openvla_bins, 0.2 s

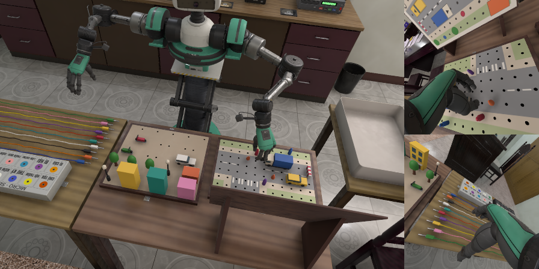R -531 -226 1218, -6 68 73, -37 66 -65, 96, tips 15 -12 123, 21 106 124, 4 106 125, -13 107 122, -28 104 102. L 237 81 1153, -8 55 83, -28 -81 51, 26, tips 15 -27 124, 24 -67 126, 6 -68 125, -10 -40 66, -22 -39 60. Base. Camera 1790, 5 -68 -73

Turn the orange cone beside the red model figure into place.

128 128 128 128 128 128 255 128 128 128 128 128 128 128 128 128 128 128 128 128 128 128 118 127 138 134 117 118 68 128 128 128 128 128 128 128 128 128 128 128 128 128 128 128 128 128 128
